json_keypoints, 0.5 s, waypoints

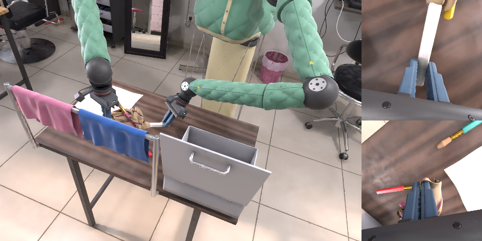R 863 -38 931, -3 1 -100, -6 -100 -1, 2. L 627 73 794, 48 -22 -85, -41 -91 0, 15. Camera 1330 587 1653, -62 -38 -69, -60 80 10
{"right": {"points": [866.5, -39.1, 1051.1, 863.6, -27.2, 931.3, 862.2, -48.8, 931.1]}, "left": {"points": [569.6, 99.6, 895.5, 620.1, 57.5, 793.6, 634.3, 89.5, 793.4]}}

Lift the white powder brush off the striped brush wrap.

{"right": {"points": [859.8, -35.6, 1055.4, 860.7, -25.6, 935.4, 859.3, -45.6, 935.4]}, "left": {"points": [563.9, 101.1, 891.4, 612.5, 63.1, 787.6, 624.3, 88.7, 787.6]}}
